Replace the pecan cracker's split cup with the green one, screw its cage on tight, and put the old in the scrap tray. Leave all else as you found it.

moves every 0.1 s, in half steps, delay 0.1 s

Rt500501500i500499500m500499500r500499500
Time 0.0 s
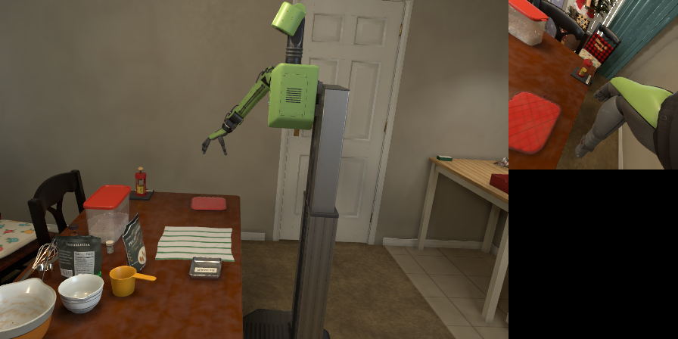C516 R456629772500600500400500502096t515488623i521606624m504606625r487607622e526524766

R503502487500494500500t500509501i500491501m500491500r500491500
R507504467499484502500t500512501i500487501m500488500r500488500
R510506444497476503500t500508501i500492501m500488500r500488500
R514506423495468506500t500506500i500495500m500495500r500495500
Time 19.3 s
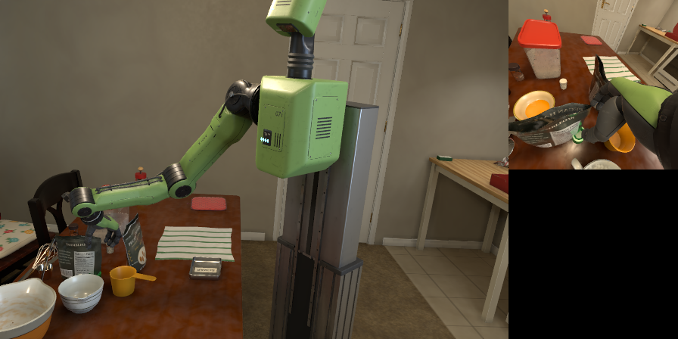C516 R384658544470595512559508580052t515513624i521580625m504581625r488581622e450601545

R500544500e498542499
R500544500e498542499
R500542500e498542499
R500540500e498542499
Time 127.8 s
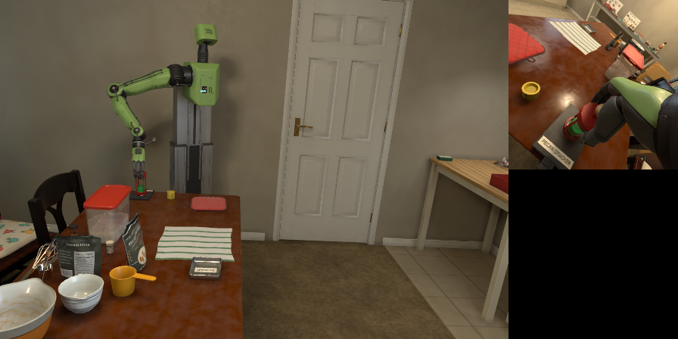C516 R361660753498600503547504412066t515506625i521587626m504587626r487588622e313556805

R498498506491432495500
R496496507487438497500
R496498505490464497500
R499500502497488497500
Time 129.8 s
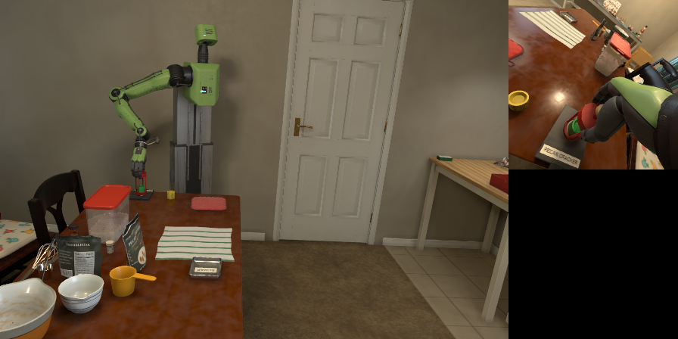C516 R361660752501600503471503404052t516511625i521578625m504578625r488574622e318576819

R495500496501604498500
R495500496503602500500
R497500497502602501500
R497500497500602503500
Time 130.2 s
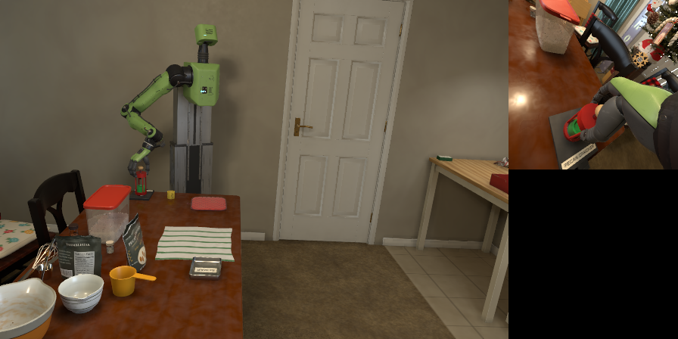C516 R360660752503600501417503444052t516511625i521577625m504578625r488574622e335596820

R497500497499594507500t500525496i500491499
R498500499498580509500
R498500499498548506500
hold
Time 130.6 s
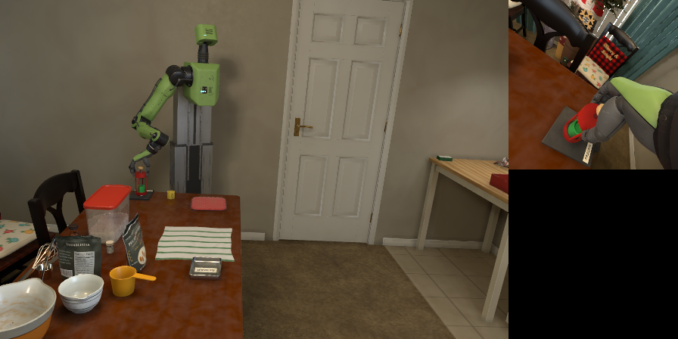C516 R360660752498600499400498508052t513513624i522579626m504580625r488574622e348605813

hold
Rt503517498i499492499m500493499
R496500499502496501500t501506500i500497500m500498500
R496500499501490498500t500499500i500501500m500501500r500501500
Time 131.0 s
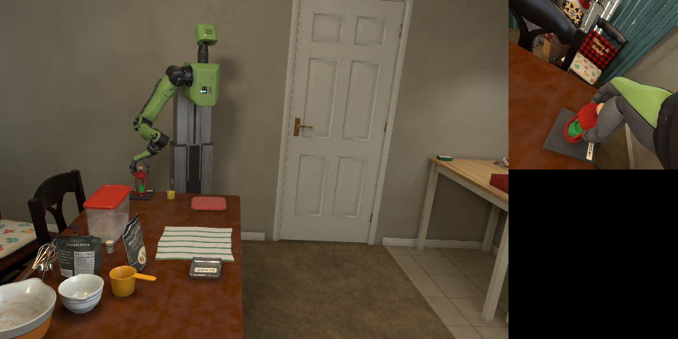C516 R360660752498600499400498508052t513512624i521579626m504580626r488574622e348605813

R496500499501482498500t499498500i500502500m500502500r500503500
R496500499502460494500t499497500i500503500m500504500r500504500
R497500500502436494500t499497500i500505500m500505500r500505500
R500498500502414494500t500496500i500507500m500505500r500511500
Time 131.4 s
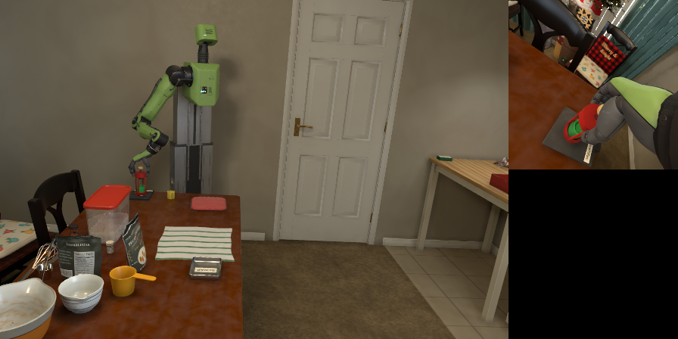C516 R360660751501600500401501485059t513508624i521582626m504583626r487577622e341601817

R503498503501396496500t501497500i500505500
R506498502500388497500t502499500
R506500502500388500500
R506500505500388500500t501501500
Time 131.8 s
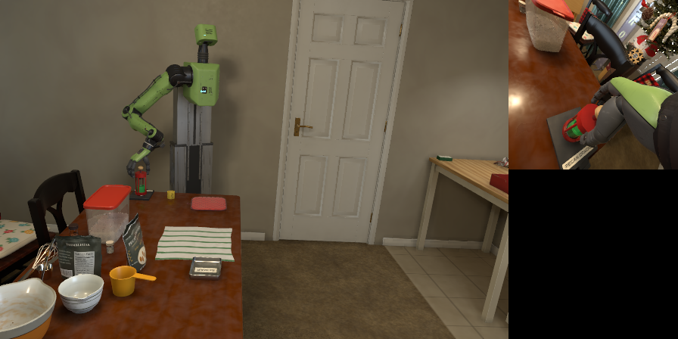C516 R360660752501600503440503420067t515505624i521587626m504587626r487587622e323583821

R506498505501386498500t500501500
R506498505504386498500
R505500504504390498500
R502500504503408497500
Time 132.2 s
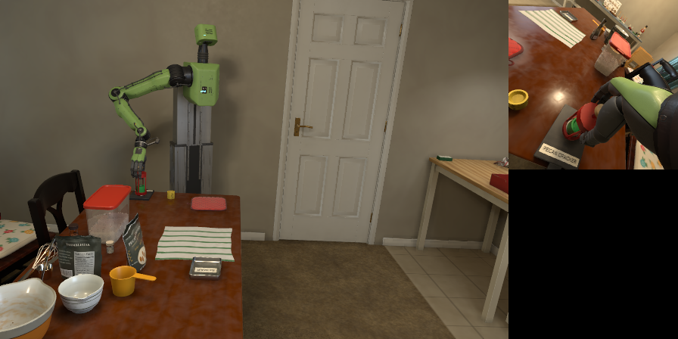C516 R361660753498600504521505402066t515506624i521587626m504587626r487587622e313559807

R501498506498426496500
R499498507492432494500
R498496506488440493500
R497496503493464496500
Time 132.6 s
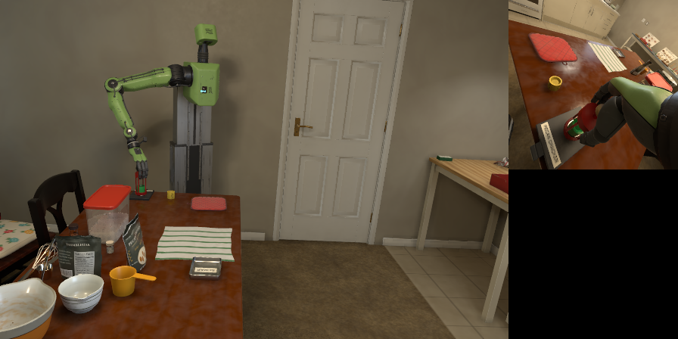C516 R361659754500600498575499434066t515506624i521587626m504587626r487587622e313553800

R499498502497488500500
hold
hold
R502500501t500504500i500498500m500496500r500496500
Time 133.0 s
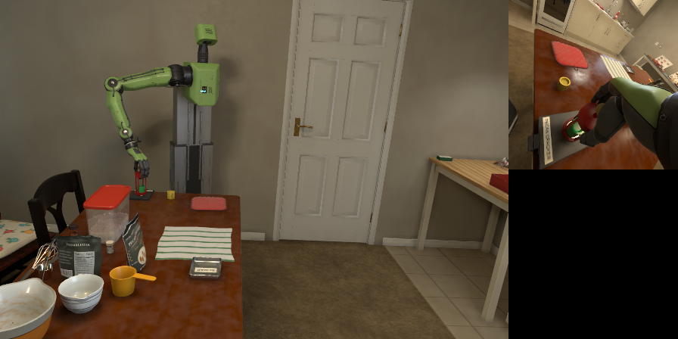C516 R361659754500600497578498438066t515506624i521587626m504587626r487587622e313552800

R502502501498502499500t500511500i500490500m500489500r500489500
R500502500500504500500t500511500
R500500500502506501500t500504500i500496500m500499500r500495500
R501500498504514501500t500503500i499499499m500498499r500498500
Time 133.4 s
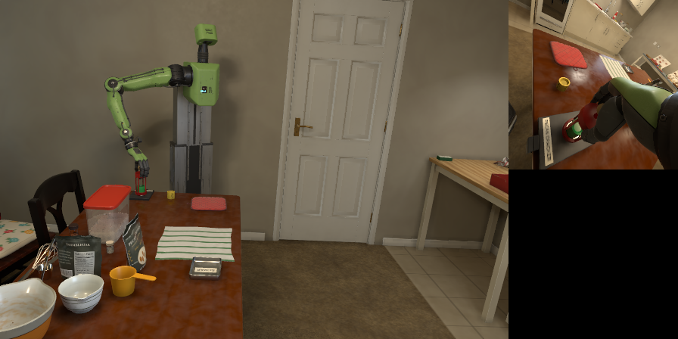C516 R361659754500600497577498436054t515512625i522581626m504582626r487577622e313553801

R500502497507526501500t501512499i499495499m500495499
R501502496507542504500t502520497i499490499m500492499
R502500494506556505500t502522497i499489499m500492499
R502500494505568504500t501523496i500488499m500491499r500498500
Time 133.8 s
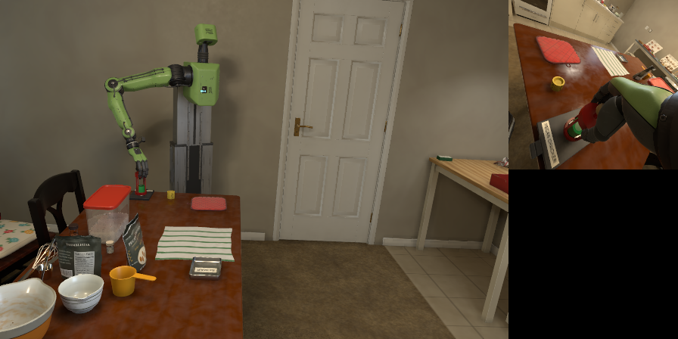C516 R361660753498600503554503416052t516513625i521580625m504581625r487577622e313555803

R499500494502578501500
R498500496499590502500t500524496m501493499
R495500496497600500500i499490499
R495500496498602499500
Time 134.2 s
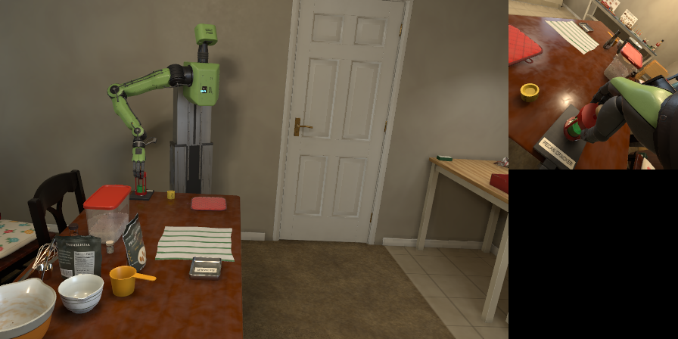C516 R361660752500600503490503401052t516512625i522578625m504580625r488575622e316570816

R495502496500602500500
R495502496502602501500
R495502496502602501500
R495502496502602501500
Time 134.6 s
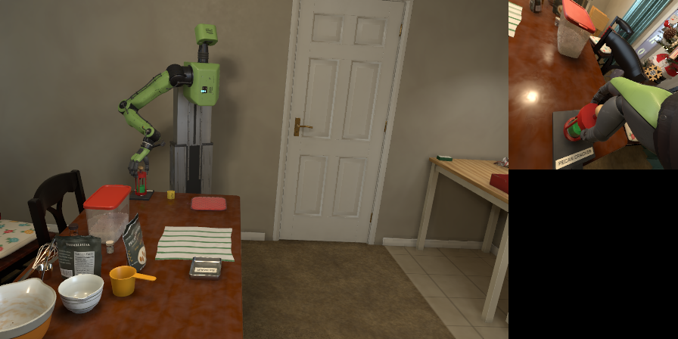C516 R361660752503600502423503436052t516512625i521578625m504579625r488575622e331592822

R496502499499602504500
R496500499499594507500
R498502499498580509500
R498502499499548507500
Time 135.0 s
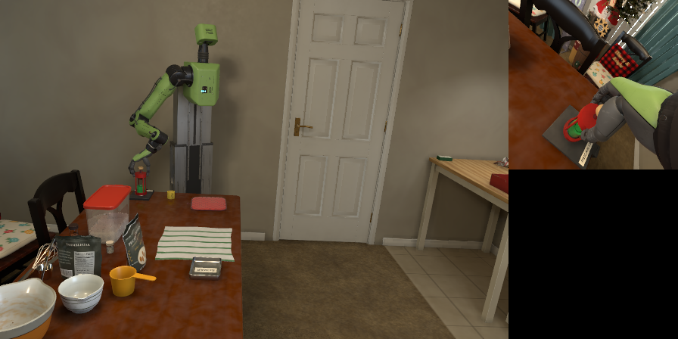C516 R360660752500600500400500494052t514512625i521579626m504580626r488575622e346604814

R497500500
Rm500491498r500496499
hold
Rt501517498i500492499m500493499r500498500
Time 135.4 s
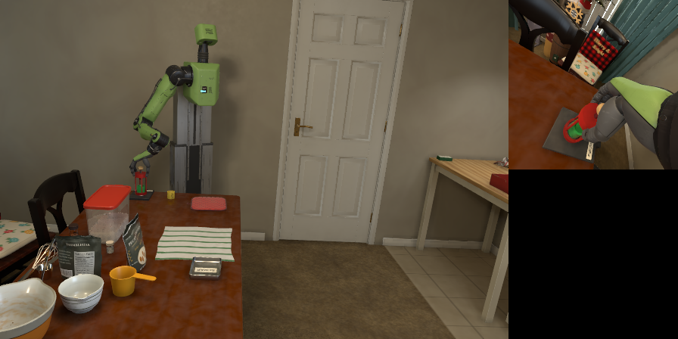C516 R360660752498600500400498508052t514513624i521579626m504581626r487574622e348605813

Rt500506500i500497500m500498500r501500500
R496500499500496500500t500499500i500501500m500501500r500502500
R496500499500490500500t500498500i500502500m500502500r500503500
R496500499501482498500t499497500i500503500m500503500r500504500
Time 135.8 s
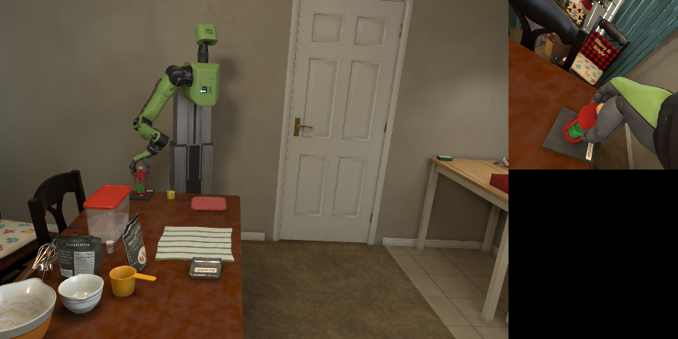C516 R360660752499600500400499504056t515511625i522581626m504582626r488576622e347605813

R496500499501462496500t499497500i500504500m500505500r500505500
R498500499502436494500t500495500i500506500r500511500
R500498500502412494500
R504500501501398496500i499502500r500506500
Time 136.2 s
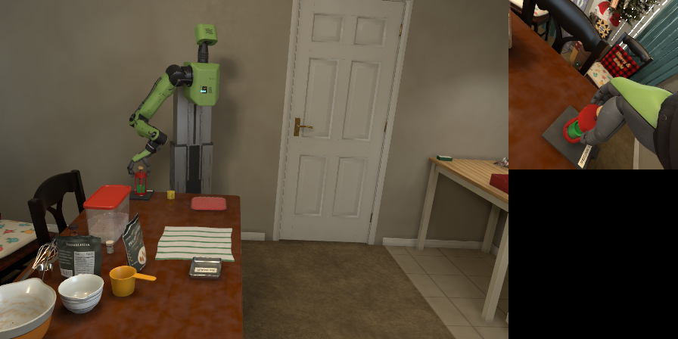C516 R360660752502600502409503460067t515505625i522587626m504587626r488586622e337598819

R507500501500390497500
R506500502498388499500t500501500
R506500505498388499500
R506500505501388498500
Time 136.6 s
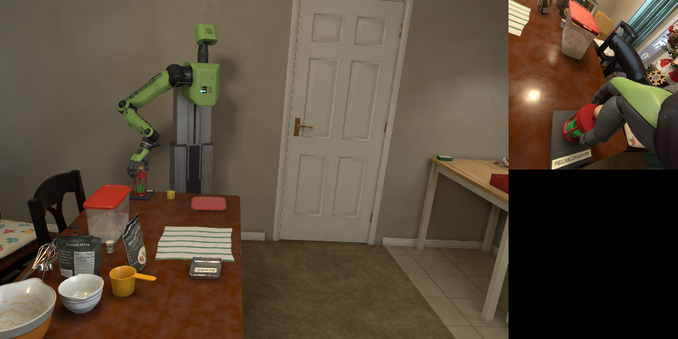C516 R361660752500600503479503402066t514506625i521587626m504587626r488588622e319577820

R505500504503388500500
R505500504501392498500
R503500503500408497500
R499498504497426495500
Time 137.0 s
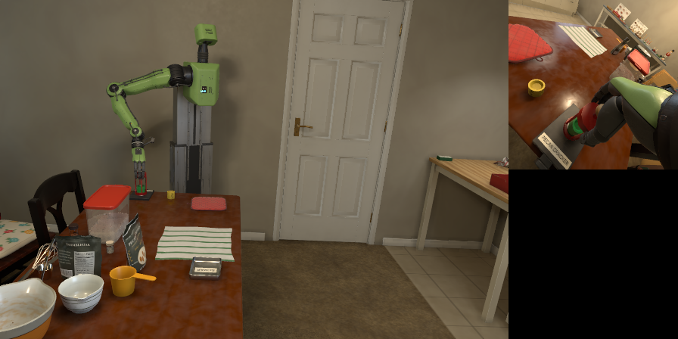C516 R361660753498600503552503414066t514506625i521587626m504587626r488588622e313557806

R498498506491434495500
R496496507487440497500
R497496503491464498500
hold
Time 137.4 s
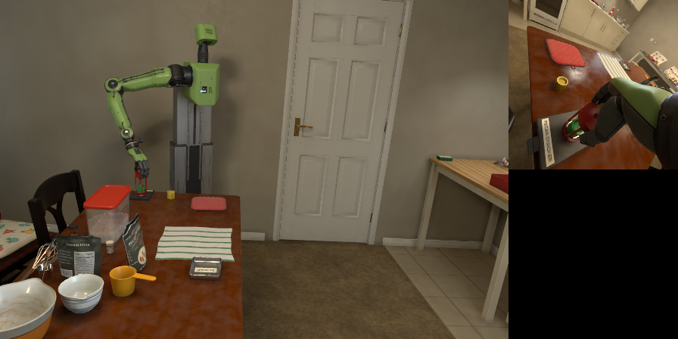C516 R361660754500600496578497437066t514506625i521587626m504587626r488588622e313553802

R500500500
R500500500500500500500
hold
Rt501503500i500498500m500496500r500496500
R502500501500502500500t501511500i500490500m500489500r500489500
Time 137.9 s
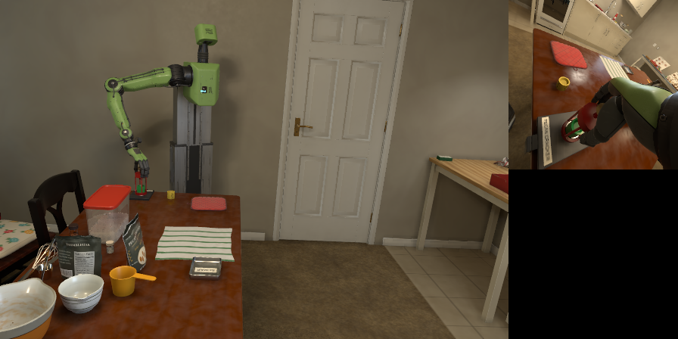C516 R361660754500600495578497438063t515507625i521586626m504585626r488585622e313553802

Rt500511500m500495500
R500498500503504500500t500504500i500497500m500499500r500495500
R500500500503506500500t500503500m501497499r500498500
R501500498504514501500t501511499i500495499m501494498
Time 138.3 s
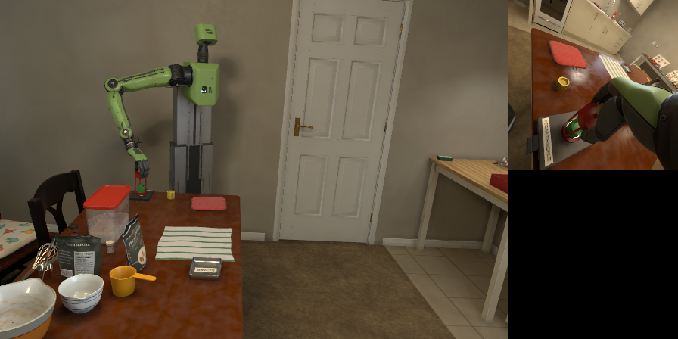C516 R361660754501600497576497435056t515511625i521582626m504582626r488577622e313553802

R503500497507526501500t502520497i500489498m500492498
R503502497507542504500t502521496i500489498m500492498
R504500495507556504500t502523496i500488498m500491498r500498500
R504500495505568504500m500491499
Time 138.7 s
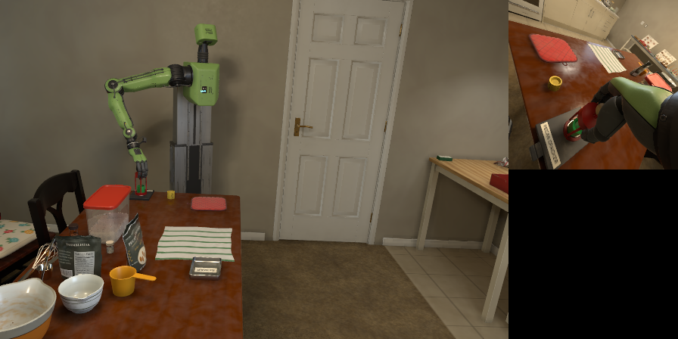C516 R361660753499600503548503412053t515512624i521579625m504580625r488576622e313556804

R501500496502580504500i499489499
R498498496500590503500i499490499m500493499
R498498496498598499500
R497500495498602499500
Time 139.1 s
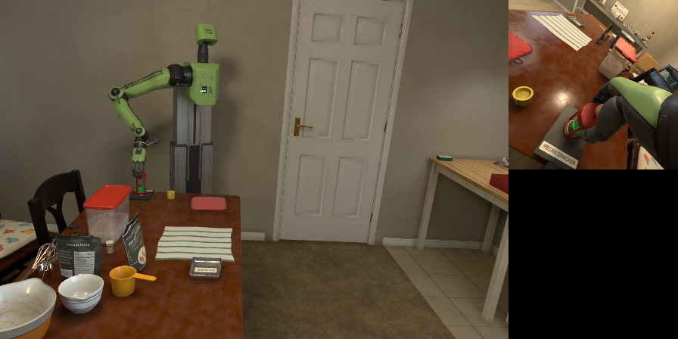C516 R361660752501600503480503402053t515511625i521578625m503579625r488575622e316571817

R495500496500604500500
R497500497502602501500
R498500496502602501500
R495500496502602501500
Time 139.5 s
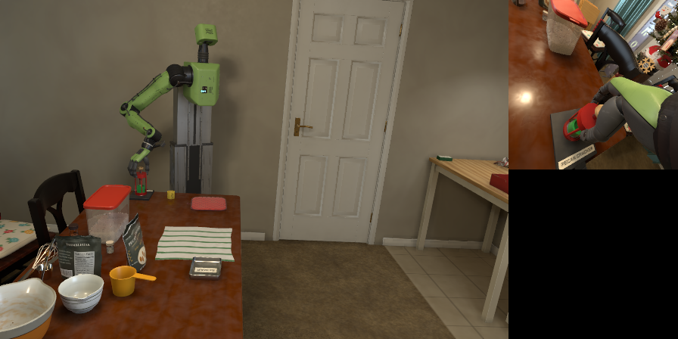C516 R360660752503600502417503445053t515510625i521578625m503578625r488575622e331592822

R497500497499602504500
R498500499499594507500i500492499m501495500
R500500497498580509500
R500500497499548507500
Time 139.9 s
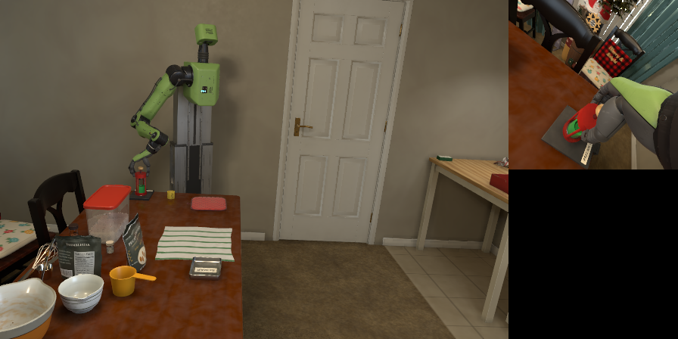C516 R360660752499600499400499502053t513511624i521579625m504580626r488575622e346604814

hold
Rt505524496i499490499m500492498
hold
Rt504518498i499492499m500494499
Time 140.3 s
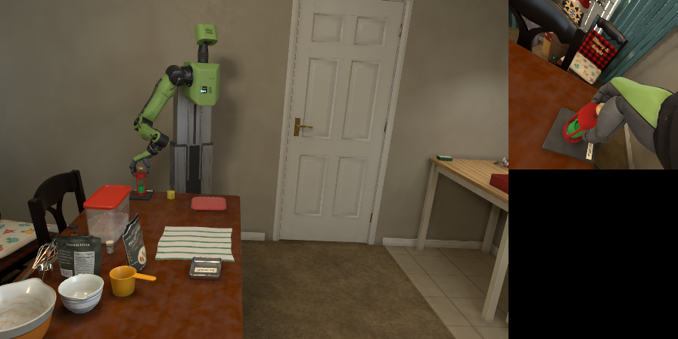C516 R360660752498600500400498509053t514512624i521580625m503580626r488575622e348605813

R495500496500498500500t500506500i500497500m501498500
R495500496500496500500t499499500i501500500m501501500r500501500
R495500496500490500500t499498500i501502500m501502500r500503500
R497500497500482497500t499497500i500503500m500504500r500504500
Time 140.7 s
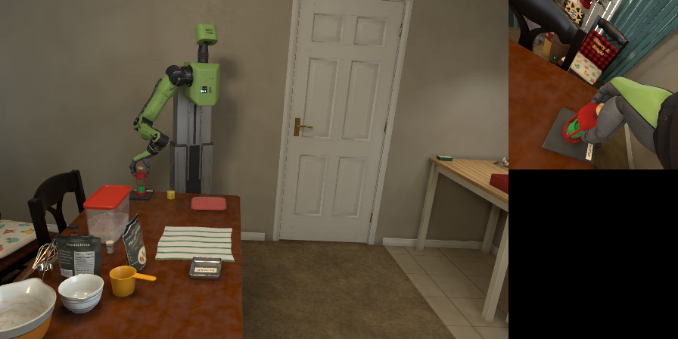C516 R360660752498600500400498505057t513510624i521581625m504582626r488576622e348605813

R498500499501460496500t500497500i500505500m500504500r500505500
R498500499502436494500t501496500i500505500m500505500r500510500
R500498500502414494500t501498500
R504500501501398496500t501499500i500502500
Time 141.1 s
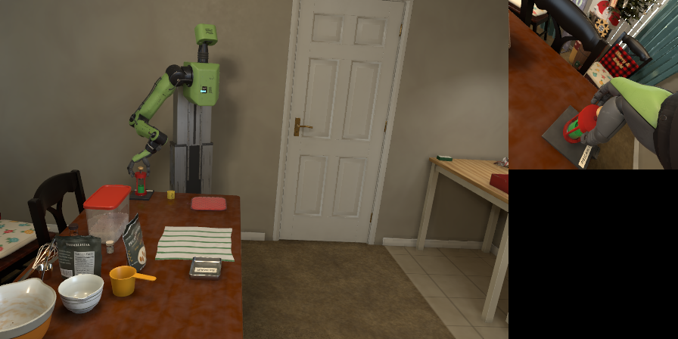C516 R360660751502600502412503452066t514505624i521586625m504587626r488587622e337598819

R506500502500390497500t501501500m500500499
R506500502498388499500
R505500504500390500500
R506500505500390500500
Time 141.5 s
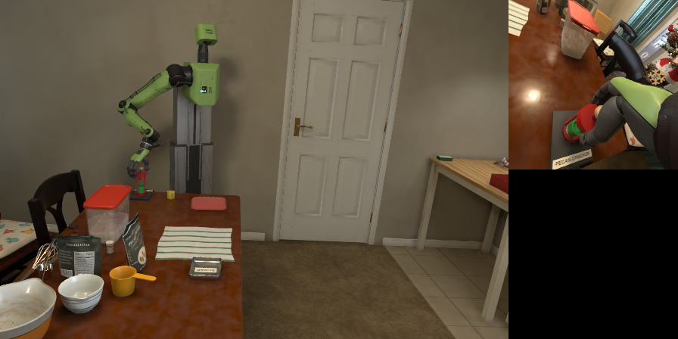C516 R361660752500600503478503403066t515506624i521587625m504587625r488587622e320578820

R506500505501388498500
R503500505501392498500
R500500503500408497500
R497500503497426495500
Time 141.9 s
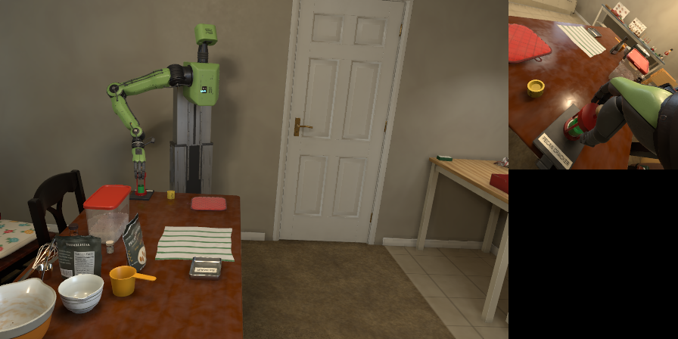C516 R361660753498600503545504411066t515506624i521587625m504587625r488587622e313558806

R498500506491434495500
R496498507487442497500
R496496505491464498500
hold
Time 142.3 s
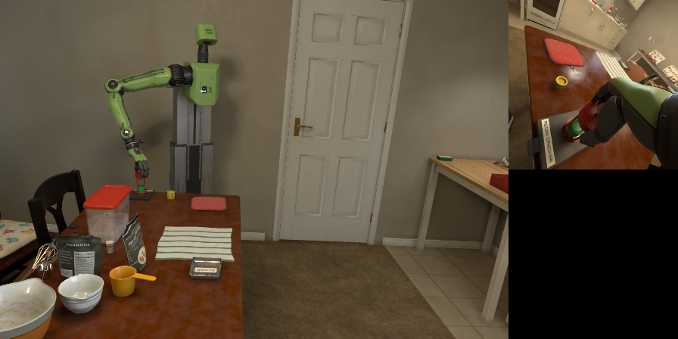C516 R361660754501600495577497437066t515506624i521587625m504587625r488587622e313554802

hold
hold
Rt500505500i500496500m500496500r500496500
R502498501500502500500t500506500i500493500m500493500r500493500
R503500500502504501500t500507500i500496500m500498500r500494500
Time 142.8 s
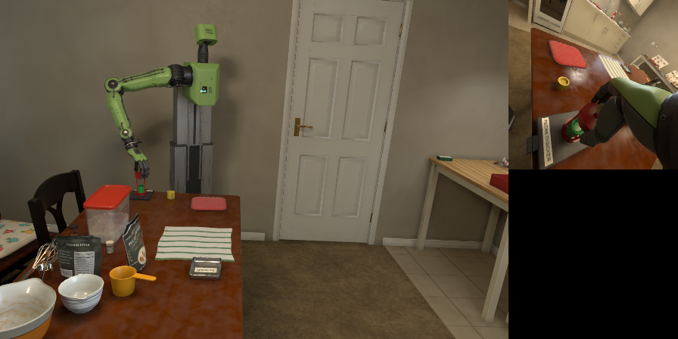C516 R361660754501600496577497436059t515510624i521583625m504583625r488584622e313554802

R501500498503506500500t500503500i500497500m500498500r500498500
R501500498504514501500t500499500i500495500m500500501r500495500
R501500498507526501500
R503502497509542502500t500505500i500498500m500499500
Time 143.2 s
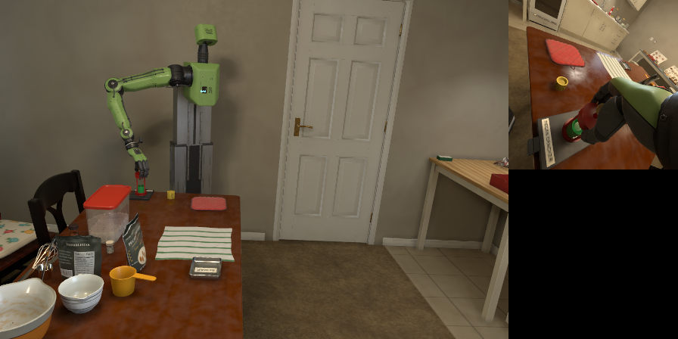C516 R361660754500600499571499430056t515510624i521580625m504583626r488579622e313554802

R502502494506556505500t501514499i499494499m500496499
R499500494505568504500t501522497i499490498m500494498
R499500494502580501500t502523497i499489499
R499500494499590502500t501523496i499487498m500493499r500498500
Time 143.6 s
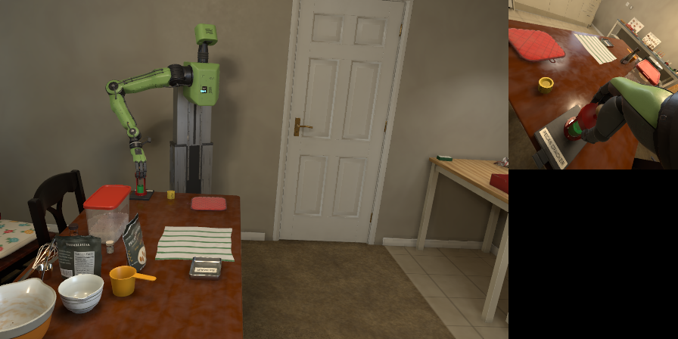C516 R361660753499600504532504405052t516513624i522579625m504581625r488577622e313562810

R497500495499598502500
R495500493499602502500
R495500493500600500500t500523496
R494500495502600501500
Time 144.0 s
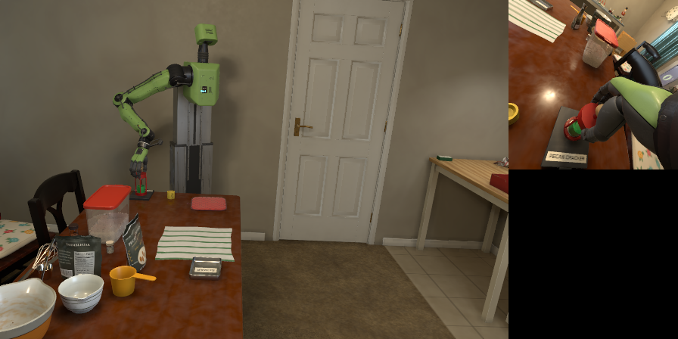C516 R361660752502600503451504413051t516513624i521578625m503580625r488575622e323583822

R494500495502602501500
R493500496500602503500
R494500498499600504500
R493500499498592509500
